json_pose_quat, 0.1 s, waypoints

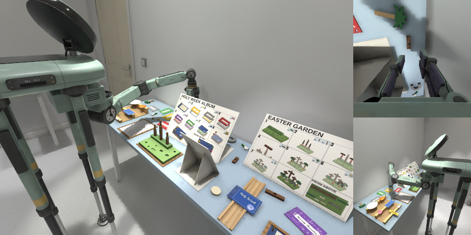R 847 -128 940, 11 -14 -98, 99 -10 12, 35. Base. Camera -42 -863 1439, 61 64 -46, 73 -68 2
{"arm": {"position": [0.847, -0.128, 0.940], "rotation": [0.088, 0.740, 0.666, -0.006], "gripper": 0.035}, "base": [0.000, 0.000, 0.000]}

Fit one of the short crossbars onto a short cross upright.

{"arm": {"position": [0.847, -0.129, 0.886], "rotation": [0.067, 0.735, 0.674, -0.028]}}
